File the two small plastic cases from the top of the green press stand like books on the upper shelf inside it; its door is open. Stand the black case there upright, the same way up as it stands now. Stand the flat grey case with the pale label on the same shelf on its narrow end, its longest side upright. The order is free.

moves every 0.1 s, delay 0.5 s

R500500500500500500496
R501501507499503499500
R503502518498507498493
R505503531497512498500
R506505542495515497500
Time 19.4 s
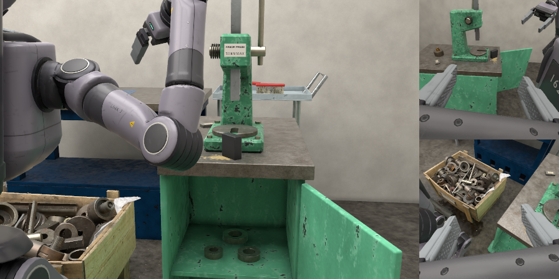C514 R471513499462556574581482555094e484548430 L366505560598520492489516402094e277557558

R506506549494517497496
R505507552495518498493
R505508553496518499500e521466525
R504508553495518499496e526468537
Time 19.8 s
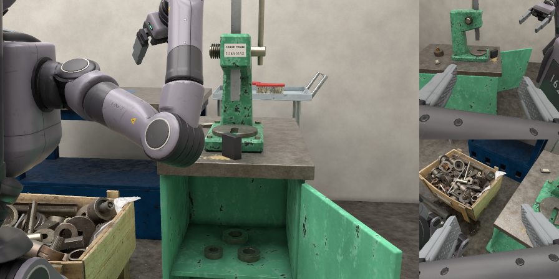C514 R472513507470558576586482548087e485544430 L366505560598520492489516402094e277557558

R504509554496517500500e527472550
R504510554496516500497
R504511553497516501500
R504512553497517502496
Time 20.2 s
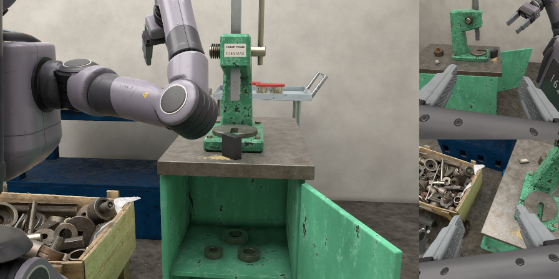C514 R475516525489565575594482529080e490534434 L366505560598520492489516402094e277557558

R505513552498517502500
R505515552498516502497
R505516552498516502500
R505517552499516502496
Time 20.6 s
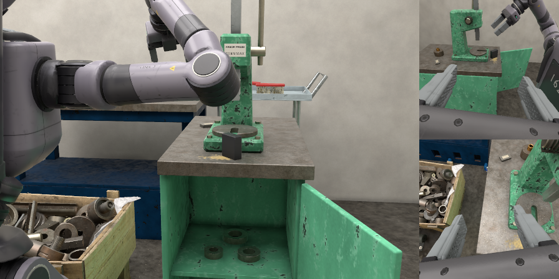C514 R477521551508571570599484505073e505522462 L366505560598520492489517402094e277557557

R506518551500516502500
R507520549500516502497
R508522549500516502500
R508523549501515502500
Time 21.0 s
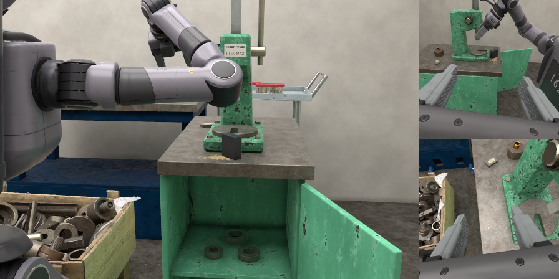C514 R479527573521574564598487482066e506530495 L366505560598520492489516402094e277557557

R509524548502515502500
R509525547502516502500
R510527546503516502500
R510528546503515501500
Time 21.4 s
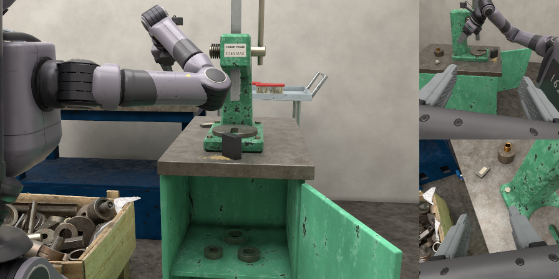C514 R482536594532575557591490461059e499535514 L366505560598520492489516402094e277557557

R511530545503514500500
R511531544504514500500e471500527
R510527537504513499500e473495523
R508520528504510499500e478492518
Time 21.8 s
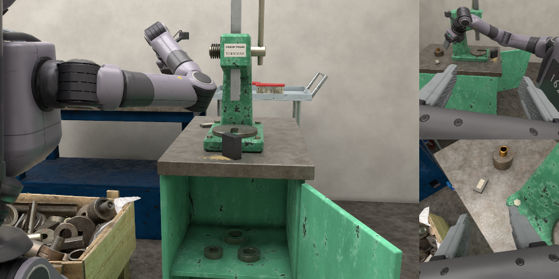C514 R486546614542575551581495441059e490538528 L366505560598520492489516402094e277557557

R505511517503506499500e486492511
R503504507e494497504
R502500502
hold
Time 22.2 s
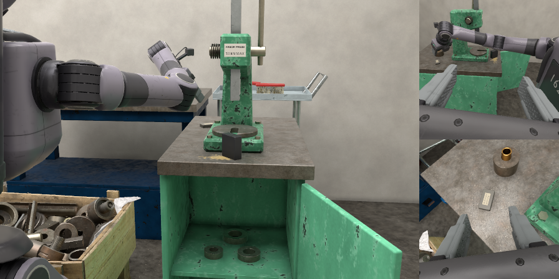C514 R491559631552573544567497426059e478538539 L366505560598520492489516402094e277557558

R501500500500500500497
R504510503502503499497e499499501
R511525509504507496497e492500504
R517537513505508495500e486501508
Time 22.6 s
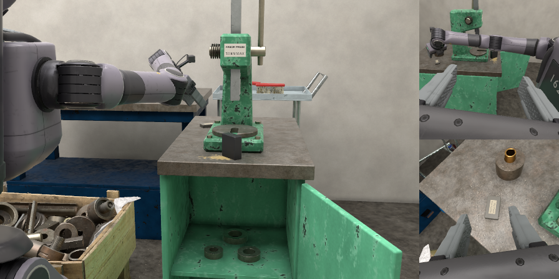C514 R492562636555572543563498423059e474536542 L366505560598520492489516402094e277557558

R519539514504506496500e480504510
R517531511
R510519507501501499500
R505509503
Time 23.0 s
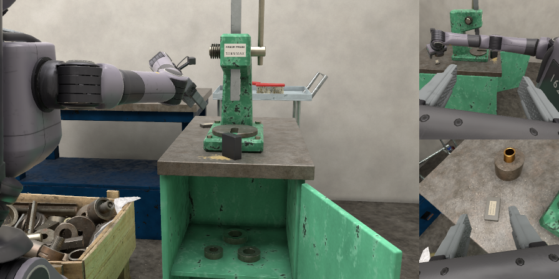C514 R495567637559569542559499419059e473536543 L366505560598520492489516402094e277557558

hold
hold
R500500501500500500467
hold
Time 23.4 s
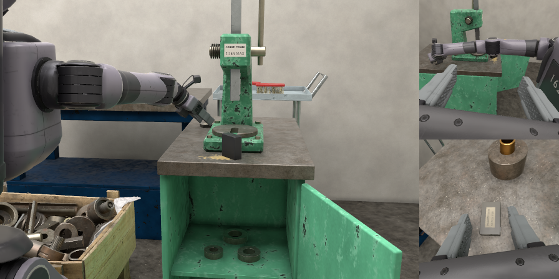C514 R502580642564565541554500416056e465539547 L366505560598520492489516402094e277557558

hold
hold
hold
hold
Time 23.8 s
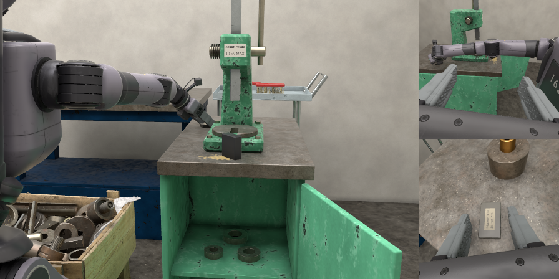C514 R502581642564565541554500416056e464539548 L366505560598520492489516402094e277557558

hold
R498496499
R496489497
R490479492
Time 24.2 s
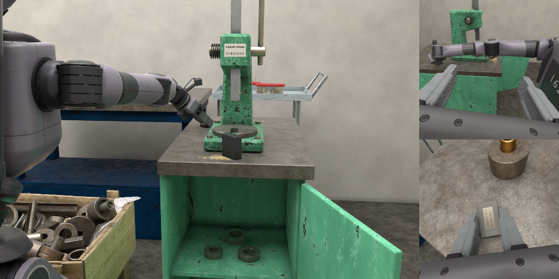C514 R502581642564565541554500416031e463539548 L366505560598520492489516402094e277557558

R481470485
R481474485
R491487492
hold
hold
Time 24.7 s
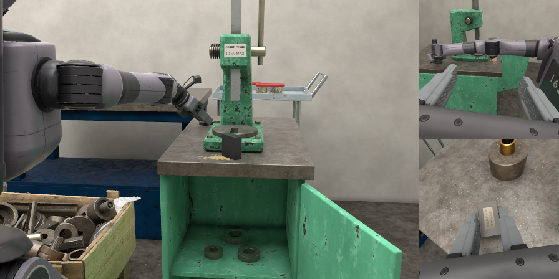C514 R500576641564565541554500416031e468537546 L366505560598520492489516402094e277557558

hold
hold
R494501495504504503500
R488501490508508506500
